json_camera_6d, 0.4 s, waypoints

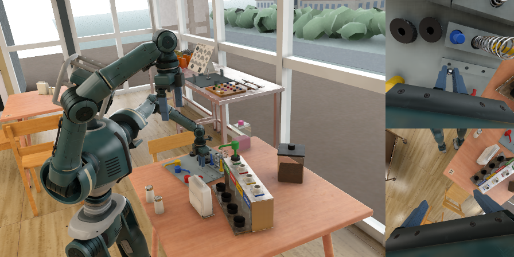R -63 -58 1033, 8 92 38, 30 -39 87, 110. L 52 207 1941, 8 92 38, 53 28 -80, 15. Base. Camera 1804, -8 -92 -38
{"right": {"position": [-0.063, -0.058, 1.033], "rotation": [-0.950, -0.042, 0.310, 0.302, -0.391, 0.870], "gripper": 0.110}, "left": {"position": [0.052, 0.207, 1.941], "rotation": [0.847, -0.262, 0.463, 0.526, 0.283, -0.802], "gripper": 0.015}, "base": [0.000, 0.000, 0.000]}

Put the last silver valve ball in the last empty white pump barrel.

{"right": {"position": [-0.063, -0.058, 1.033], "rotation": [-0.950, -0.042, 0.310, 0.302, -0.391, 0.870], "gripper": 0.110}, "left": {"position": [0.037, 0.138, 1.808], "rotation": [0.847, -0.266, 0.461, 0.526, 0.283, -0.802], "gripper": 0.012}, "base": [0.000, 0.000, 0.000]}
